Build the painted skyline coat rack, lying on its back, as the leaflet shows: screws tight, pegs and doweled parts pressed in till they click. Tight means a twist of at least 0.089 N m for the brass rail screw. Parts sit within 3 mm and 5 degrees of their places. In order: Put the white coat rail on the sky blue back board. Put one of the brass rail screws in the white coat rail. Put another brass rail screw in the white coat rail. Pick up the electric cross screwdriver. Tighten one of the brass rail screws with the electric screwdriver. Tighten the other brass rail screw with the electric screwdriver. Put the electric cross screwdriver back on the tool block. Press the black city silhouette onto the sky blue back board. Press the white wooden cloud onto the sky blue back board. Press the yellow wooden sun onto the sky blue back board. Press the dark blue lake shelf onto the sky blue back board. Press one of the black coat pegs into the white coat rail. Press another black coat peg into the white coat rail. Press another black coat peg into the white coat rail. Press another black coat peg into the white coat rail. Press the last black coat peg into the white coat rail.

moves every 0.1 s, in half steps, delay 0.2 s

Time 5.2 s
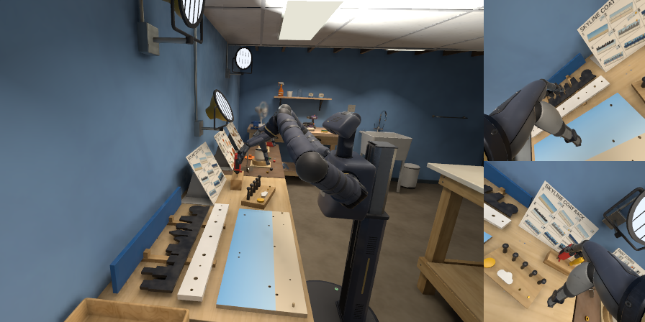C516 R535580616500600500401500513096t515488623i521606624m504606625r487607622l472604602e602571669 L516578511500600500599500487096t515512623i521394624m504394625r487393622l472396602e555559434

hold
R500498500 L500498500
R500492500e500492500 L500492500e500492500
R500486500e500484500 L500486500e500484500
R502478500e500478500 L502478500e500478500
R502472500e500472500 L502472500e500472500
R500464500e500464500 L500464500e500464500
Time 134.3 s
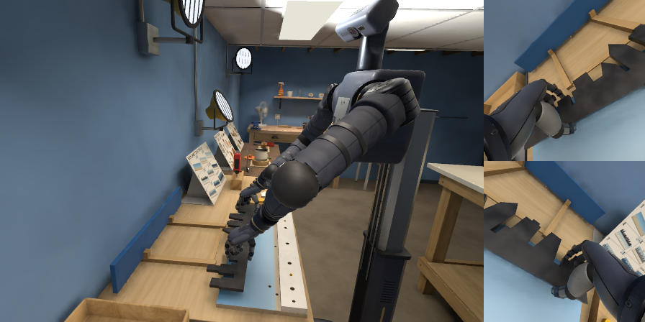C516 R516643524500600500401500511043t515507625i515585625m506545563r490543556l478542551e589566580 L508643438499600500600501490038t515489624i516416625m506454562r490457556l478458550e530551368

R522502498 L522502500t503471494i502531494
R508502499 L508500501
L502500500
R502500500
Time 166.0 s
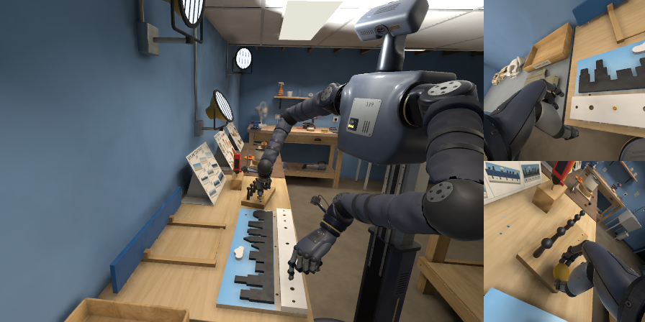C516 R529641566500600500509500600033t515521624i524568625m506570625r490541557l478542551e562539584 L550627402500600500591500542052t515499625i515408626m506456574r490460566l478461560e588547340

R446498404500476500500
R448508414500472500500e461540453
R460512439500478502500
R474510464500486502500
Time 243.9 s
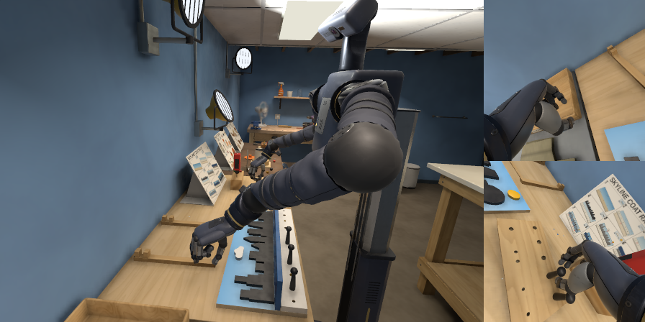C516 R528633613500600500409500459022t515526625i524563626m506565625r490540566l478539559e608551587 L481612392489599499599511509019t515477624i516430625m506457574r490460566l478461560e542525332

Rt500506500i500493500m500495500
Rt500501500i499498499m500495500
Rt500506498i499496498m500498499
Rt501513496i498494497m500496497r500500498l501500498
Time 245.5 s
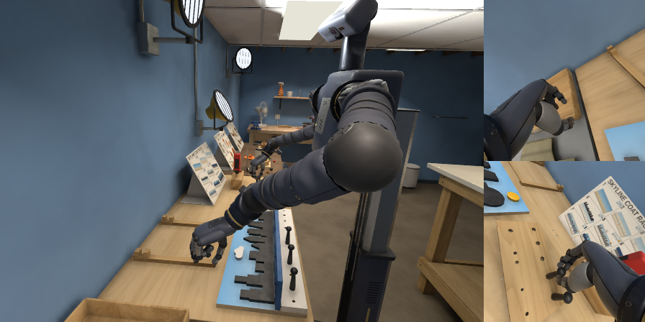C516 R528629613500600500409500459014t515530624i524558626m506560625r490541558l479540552e610549588 L481612392489599499599511509019t515477624i516430625m506457574r490460566l478461560e542525332

R514478465500486500500e522478503
R528480440500476498500r499501499l500501499
R542480417500466498500t502517495i498490497m500493497r499501499
R553482401500458498500t502518494i498490496
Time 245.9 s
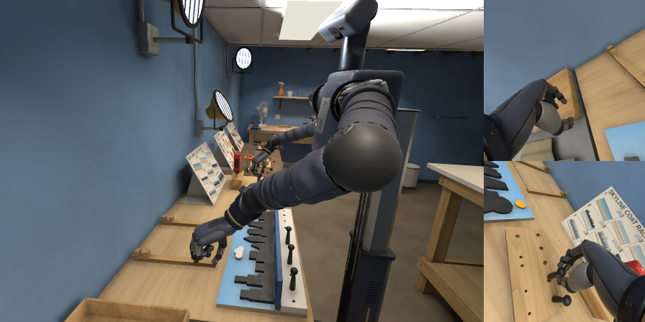C516 R531624605500600500413501450014t515530624i524558626m506560625r490542557l478541551e615544589 L481612392489599499599511509019t515477624i516430625m506457574r490460566l478461560e542525332

R557484394500454498500r500501499e550504471
R560486392500452498500e553526456
R562490392500450498500e550536449
R560494392500448498500e542538447
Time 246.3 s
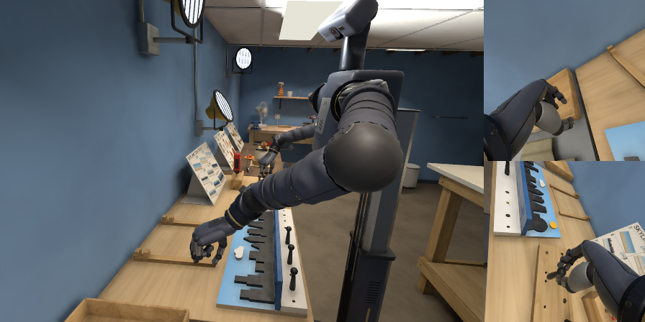C516 R543621583501600502435502424014t515530624i524558626m506560625r490543556l478541551e627545582 L481612392489599499599511509019t515477624i516430625m506457574r490460566l478461560e542525332

R558496392500448498500e533524458
R552498389500448498500
R544500385498450498500
R530500382498456500500
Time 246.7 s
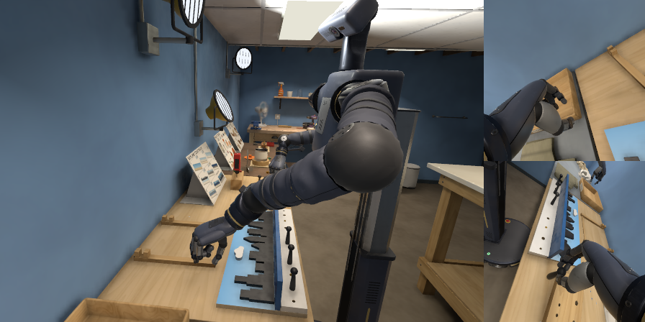C516 R555619562501600504464504407014t515530624i524558626m506560625r490543556l478541551e633549574 L481612392489599499599511509019t515477624i516430625m506457574r490460566l478461560e542525332

R516500379496462500500
R500500378496468500500
R488502379496474500500
R478504378496480500500
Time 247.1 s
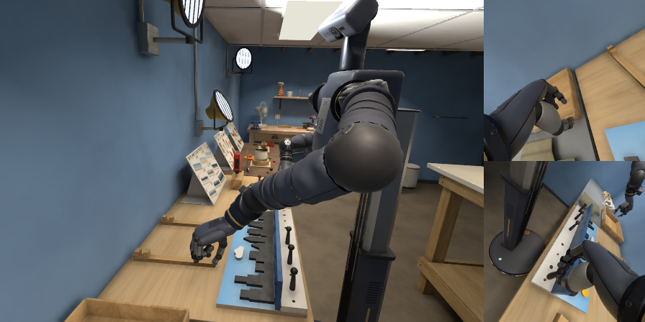C516 R560620533500600503498503400014t515530624i524558626m506560625r490543556l478541551e630551576 L481612392489599499599511509019t515477624i516430625m506457574r490460566l478461560e542525332

R472504382496482500500
R471506394496486500500
R474508408496490500500
R480508435498494500500e465556454
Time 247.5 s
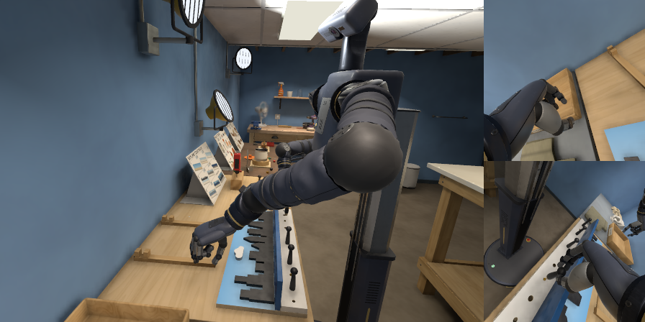C516 R555621508500600501512501401014t515530624i524558626m506560625r490543556l478541551e616567571 L481612392489599499599511509019t515477624i516430625m506457574r490460566l478461560e542525332

R489504459498496500500
R495502480
R496502494
hold
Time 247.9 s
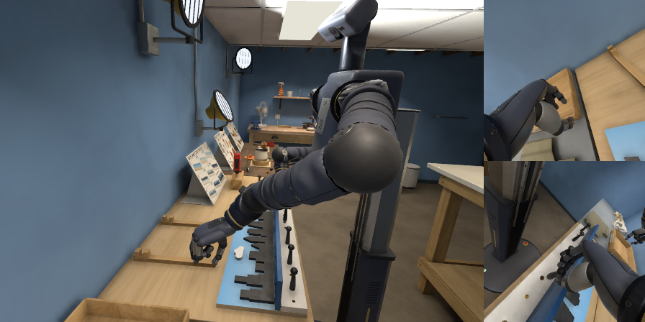C516 R552622497500600500516500401014t515530624i524558626m506560625r490543556l478541551e610576564 L481612391489599499599511509019t515477624i516430625m506457574r490460566l478461560e542525332

hold
hold
hold
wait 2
R508512507498500500500
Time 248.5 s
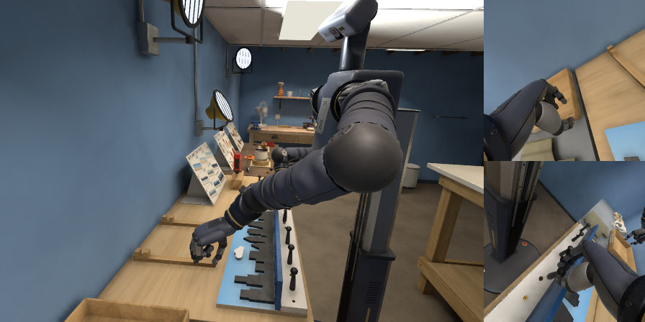C516 R552622497500600500515500401014t515530624i524558626m506560625r490543556l478541551e610576564 L481612391489599499599511509019t515477624i516430625m506457574r490460566l478461560e542525332

R513526513496500498500
R511530511496500498500
R506526506
R502518502
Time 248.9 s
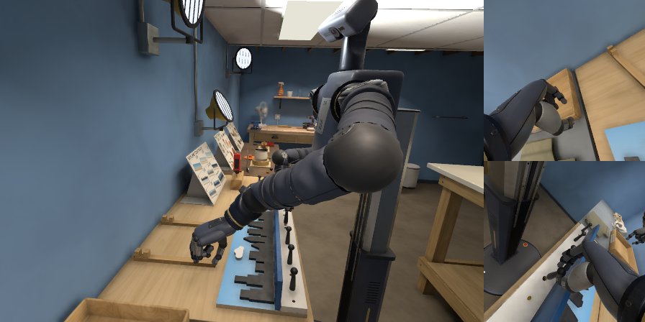C516 R554626499501600498515498401014t515530624i524558626m506560625r490543556l478541551e612575565 L481612391489599499599511509019t515477624i516430625m506457574r490460566l478461560e542525332

R500512500
R500508500
R500504500
hold
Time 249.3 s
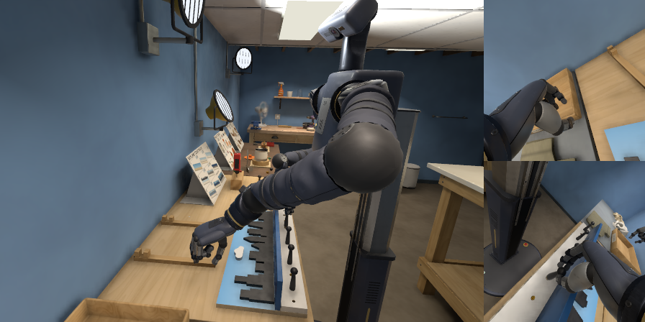C516 R554629499501600498515497401014t515530624i524558626m506560625r490543556l478541551e613574565 L481612391489599499599511509019t515477624i516430625m506457574r490460566l478461560e542525332

hold
R500508500t502526491i497485495m500489495r500500501
R500514500t504533486i496482493m500485493
R500518500t504534485i496481492m499485492
R500518500m499484492r500500499
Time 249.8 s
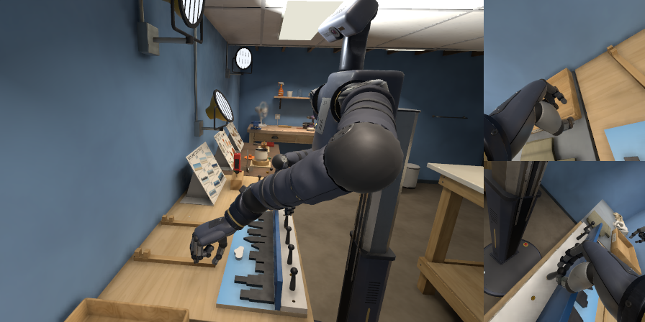C516 R554630499501600497515497401013t514531624i524558626m506560625r490543556l478541551e613574564 L481612392489599499599511509019t515477624i516430625m506457574r490460566l478461560e542525332

R500520502
R500522504
R498518504
hold
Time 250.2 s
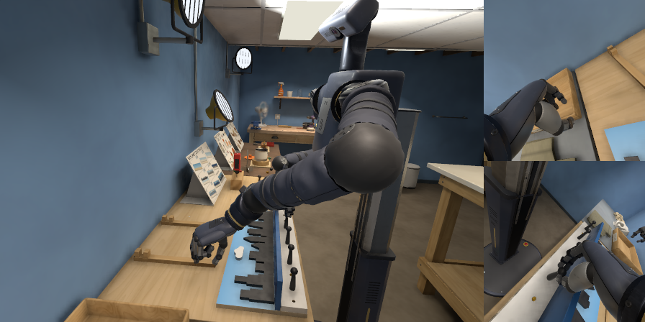C516 R554632499501600497515497401013t514531624i523558626m506560625r490543556l478541551e613575564 L481612391489599499599511509019t515477624i516430625m506457574r490460566l478461560e542525332

R500516502
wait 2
R500508502t504527490i498485494m499488495
R500502500t501509498i500495499m500496499
Rt500499500i500501500m500501500
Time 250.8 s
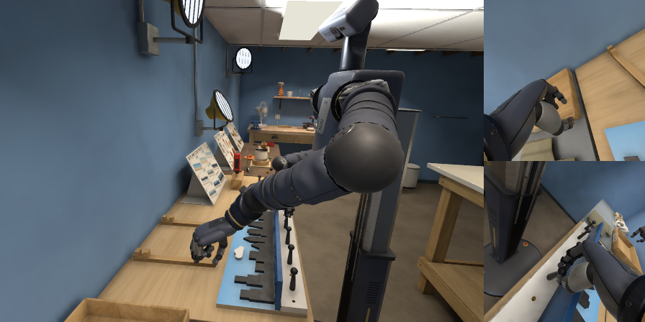C516 R554632499501600497515497401013t514531624i523558626m506560625r490543556l478541551e613575564 L481612391489599499599511509019t515477624i516430625m506457574r490460566l478461560e542525332

R500500500t500498500i499502500m500502500e502502494
R500488500t500497500i499503500m500503500e502500496
R500476500t500497500i499504500m500504500
R500472500t501491500i500513499m500509500r500500503l500500503
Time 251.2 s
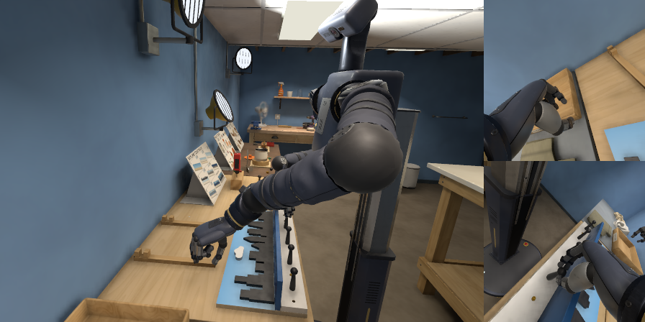C516 R554631499501600498515497401018t514528624i523560626m506562625r490543556l478541551e613575564 L481612392489599499599511509019t515477624i516430625m506457574r490460566l478461560e542525332

R500474500t501494500i501511499m500508500r500499504l500499503
R500484500m500506500r500498507l501498506
Ri501502500r500499504l500499503
Rr500501504
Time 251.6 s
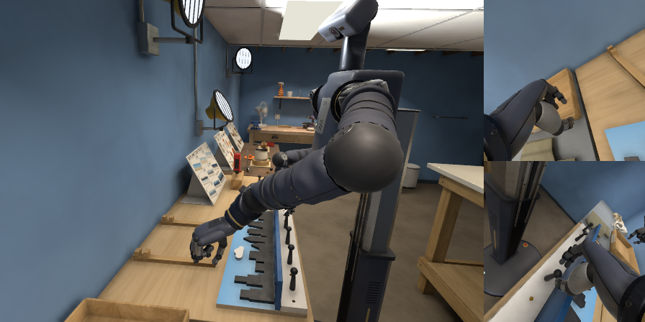C516 R554626499501600498515497401035t515521624i523571625m506570625r490542559l478541553e613574565 L481612392489599499599511509019t515477624i516430625m506457574r490460566l478461560e542525332

Rr500500502l500500502
R500500500t500501500r500500502
hold
Rr500499501l500500502
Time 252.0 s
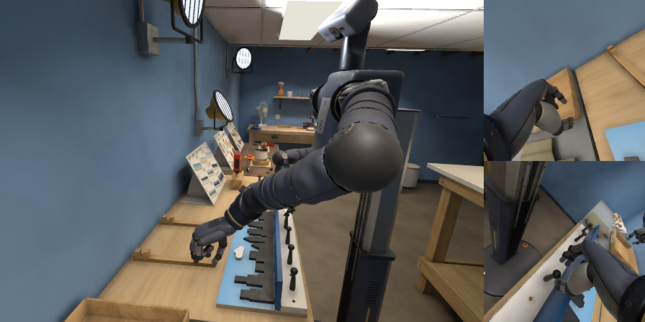C516 R554626499501600498515497401035t515522624i524572625m506572625r490541564l478539558e613574565 L481612392489599499599511509019t515477624i516430625m506457574r490460566l478461560e542525332

Rr500499501
R500498504r500499501l501500501
R497492520500502500500r500500501l501500501
R495486542500506500500
R493478572498514500500e523456540
R489470596498522500500e533440544
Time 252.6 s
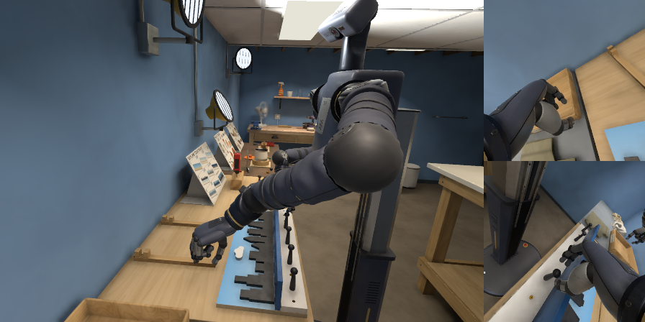C516 R554624502501600498514497401035t515522624i524572625m506572625r490540566l479539559e613571568 L481612391489599499599511509019t515477624i516430625m506457574r490460566l478461560e542525332

R486470611500528500500e539432543
R482476621500534500500e542436529
R479486625500538500500e543450513
R479494625502540500500e536468500
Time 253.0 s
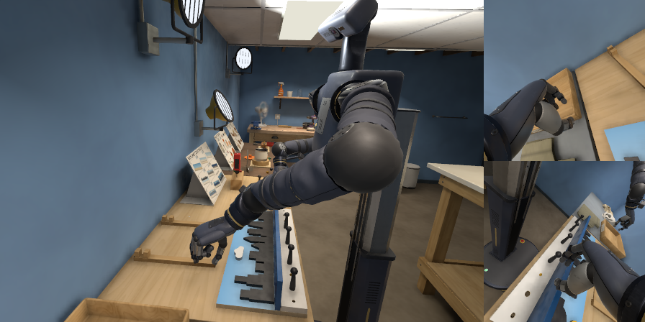C516 R551618523501600496496496400035t515522624i524572625m506572625r490540566l479539560e622558577 L481612392489599499599511509019t515477624i516430625m506457574r490460566l478461560e542525332

R479502627502540500500
R477506627502540500500
R477510627504540498500
R477514627504542498500
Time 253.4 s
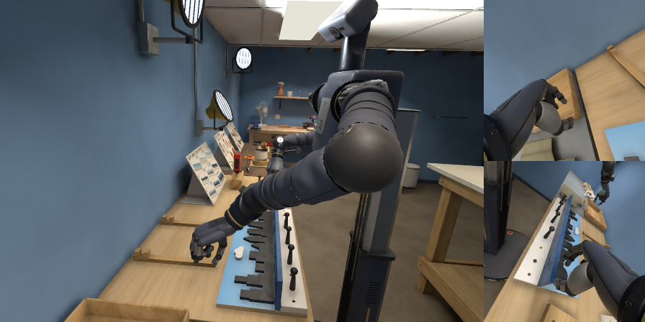C516 R546617550499600496467496406035t515522624i524572625m506572625r490540566l479539560e628553576 L481612391489599499599511509019t515477624i516430625m506457574r490460566l478461560e542525332

R477514627502540500500
R477512625502540500500
R477512625504540498500
R477514625504538498500
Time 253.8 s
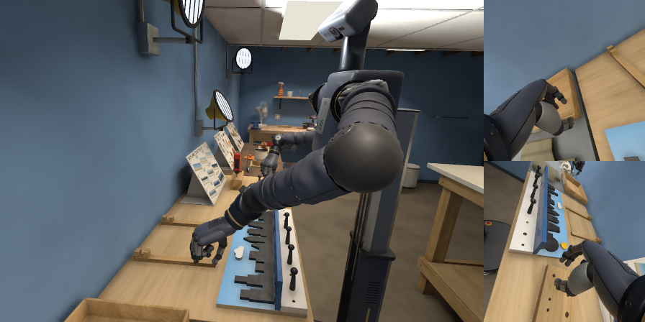C516 R541619578499600497440497420035t515522624i524572625m506572625r490540566l479539560e625555577 L481612392489599499599511509019t515477624i516430625m506457574r490460566l478461560e542525332

R477514625502538498500
R478512623502538498500
R478510613504534498500e452496525
R481508597504530500500e454494523
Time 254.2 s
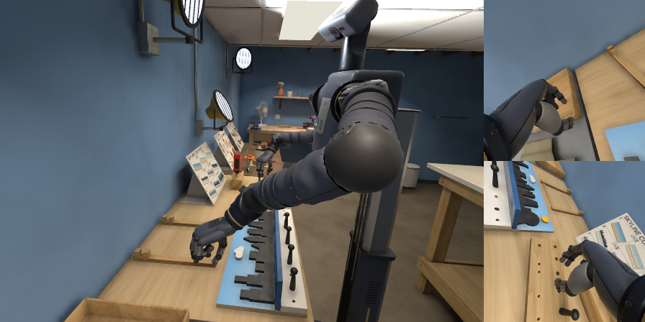C516 R536622605500600498420499440035t515522624i524572625m506572625r490540566l479539560e615556581 L481612392489599499599511509019t515477624i516430625m506457574r490460566l478461560e542525332

R487506571502522500500
R493504546502514500500
R497504522
R500502506502502498500
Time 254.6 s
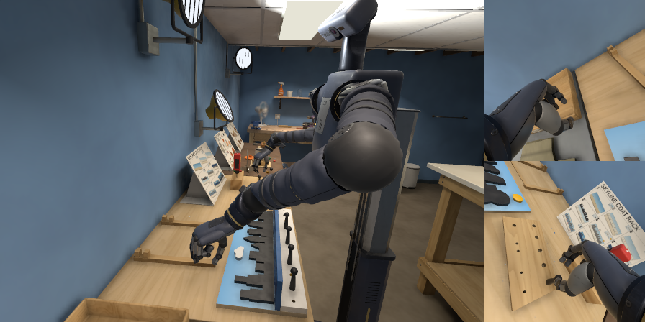C516 R533624624500600499410499457035t515522624i524572625m506572625r490540566l479539560e607555585 L481612392489599499599511509019t515477624i516430625m506457574r490460566l478461560e542525332

hold
hold
hold
hold
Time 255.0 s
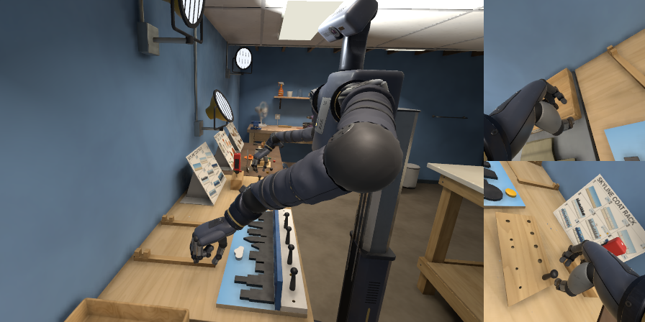C516 R532624626500600500409500459035t515522624i524572625m506572625r490540566l479539560e606555585 L481612392489599499599511509019t515477624i516430625m506457574r490460566l478461560e542525332

hold
hold
R498500500
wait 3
R500512498
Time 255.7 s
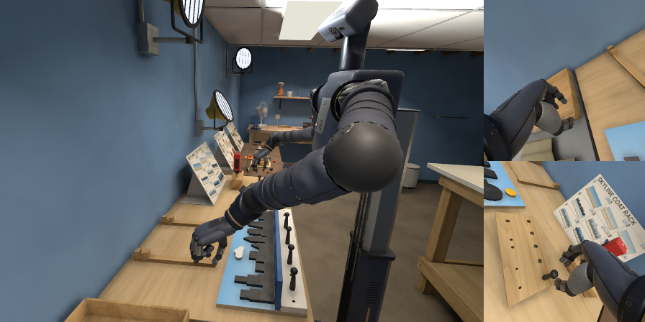C516 R532624626500600500409500459035t515522624i524572625m506572625r490540566l479539560e606555585 L481612392489599499599511509019t515477624i516430625m506457574r490460566l478461560e542525332

R500526498
R500532500
R500528502
R500526500
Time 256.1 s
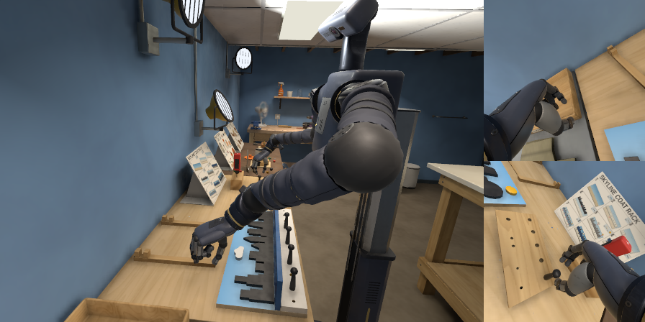C516 R532628625500600500409500459035t515522624i524572625m506572625r490540566l479539560e604557585 L481612392489599499599511509019t515477624i516430625m506457574r490460566l478461560e542525332

R500520500
R500510500
hold
hold
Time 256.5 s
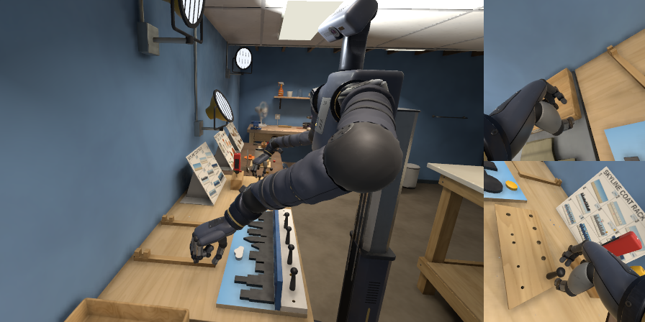C516 R532633626500600500409500459035t515522624i524572625m506572625r490540566l479539560e602559584 L481612392489599499599511509019t515477624i516430625m506457574r490460566l478461560e542525332

Rt500504500i500496500m500496500
Ri500495500m500495500
Rt500504500i500495500m500495500
Rt500504500i500495500m500495500
Ri500495500m500495500
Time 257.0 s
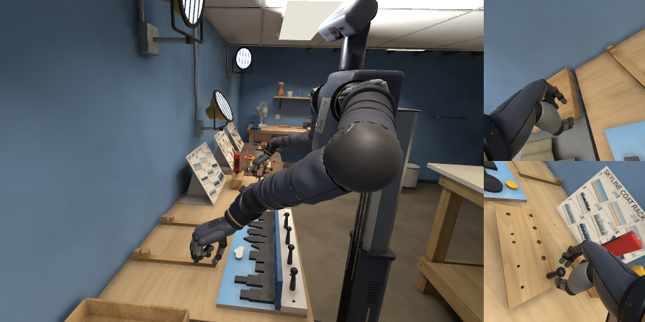C516 R532633626500600500409500459028t515525624i524568625m506568625r490540566l479539560e602559584 L481612392489599499599511509019t515477624i516430625m506457574r490460566l478461560e542525332

Rt500504500i500495500m500495500
Rt500504500i500495500m500495500
Rt500504500i500495500m500495500
Rt500499500i500494500m500500499
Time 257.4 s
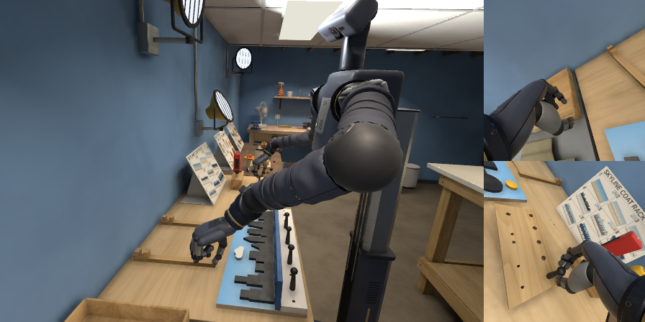C516 R532633626500600500409500459018t515529624i524562626m506562625r490540566l479539560e602559584 L481612392489599499599511509019t515477624i516430625m506457574r490460566l478461560e542525332

Rt500504499i500498499m500498499
Rt501511497i499497498m500496498r500500498l500500498
Rt501515496i499496498m500494498r500500497
Rl501500497
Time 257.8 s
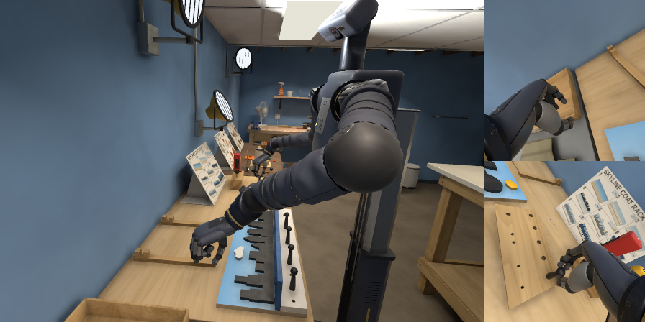C516 R532633626500600500409500459016t515529624i524560625m506560625r490540566l479539559e602559584 L481612392489599499599511509019t515477624i516430625m506457574r490460566l478461560e542525332

Rt501512497i499494498r500500497
Rr500500497l501500498
Rm499493498l500500498
Rt501513496r500500497l500500498
Ri499494498m500493497l500500498
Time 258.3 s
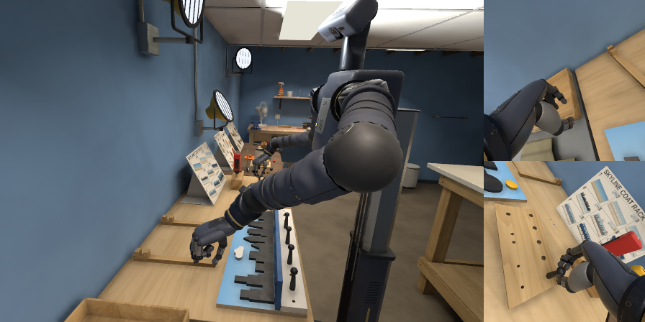C516 R532633626500600500409500459014t515531624i524560625m506560625r490540562l479540556e602559584 L481612392489599499599511509019t515477624i516430625m506457574r490460566l478461560e542525332

R500490500t501514496r500500497l500501498
R500480498l500501498
R500474500i498493498r500501498l500501498
R502472496t501515496m499493497l500501498
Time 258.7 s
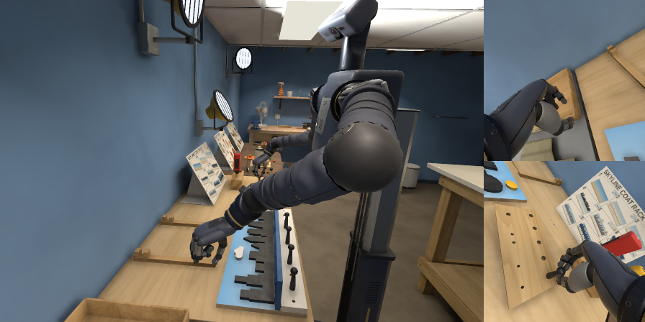C516 R532631626500600500409500459014t515531624i524560625m507560625r491540559l479540553e603558584 L481612392489599499599511509019t515477624i516430625m506457574r490460566l478461560e542525332

R509474479500494500500r499501499
R517478455500484500500r499501499l500501499
R527480428500474500500
R535480404498466500500t502516494i499492497m500492496r500501499e561488482
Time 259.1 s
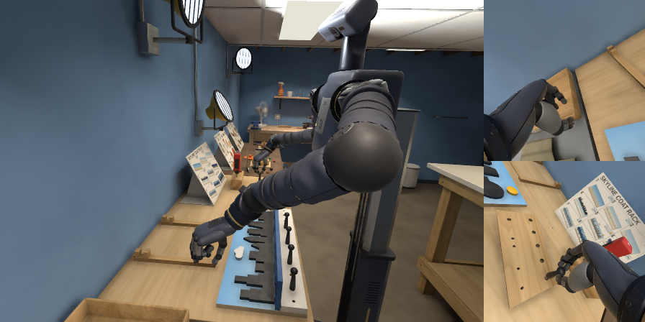C516 R533626622500600500410501456014t515531624i523560625m506560625r490541557l478541551e609556584 L481612392489599499599511509019t515477624i516430625m506457574r490460566l478461560e542525332

R540482386498460500500r500502499e562488478
R542484381498454500500e558486476
R544488379500452500500t501517495e552486477
R544490379498452500500e546486479
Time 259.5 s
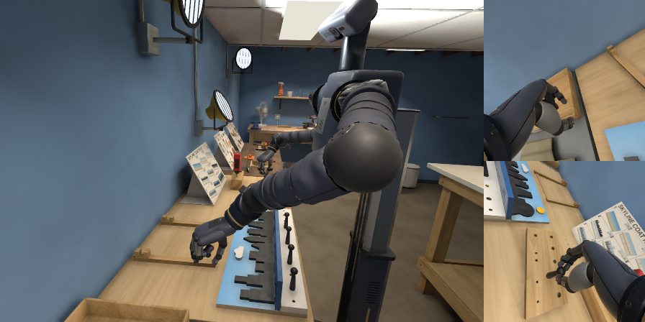C516 R541621601500600501425501434014t516531624i524560625m506559625r490543556l478542551e623554579 L481612392489599499599511509019t515477624i516430625m506457574r490460566l478461560e542525332

R544492379498452500500e539486483
R547496377498450500500
R549502377498448498500
R544504379498446498500
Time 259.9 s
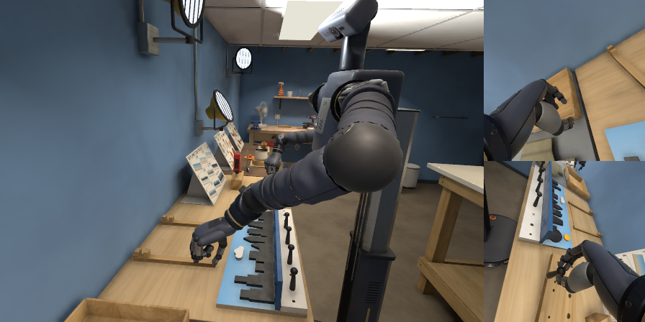C516 R551619575500600501454501411014t515531624i524560625m506560625r490543556l478542551e632550575 L481612392489599499599511509019t515477624i516430625m506457574r490460566l478461560e542525332

R531504376498444500500
R515504375498446500500
R494506387498456500500
R480508404498468500500
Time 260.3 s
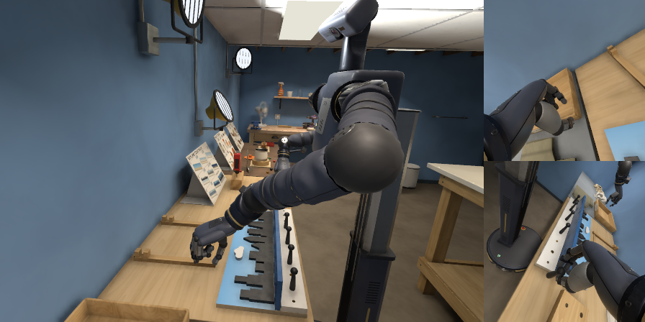C516 R559620547500600501493501400014t515531624i524560625m506560625r490543556l478542551e630550577 L481612391489599499599511509019t515477624i516430625m506457574r490460566l478461560e542525332

R479508430498480500500
R485506457498490500500
R494504478498496500500
R497502492
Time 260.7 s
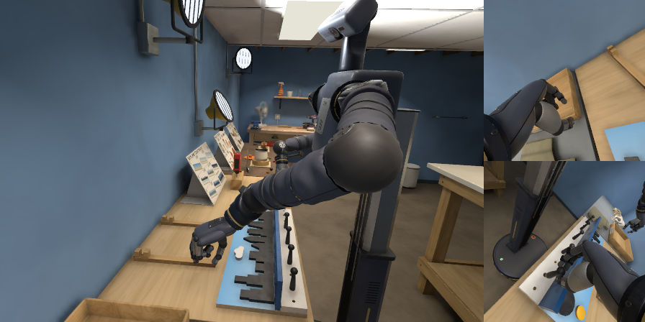C516 R556621529500600501515501401014t515531624i524560625m506560625r490543556l478542551e620557579 L481612392489599499599511509019t515477624i516430625m506457574r490460566l478461560e542525332

hold
hold
hold
R500500500
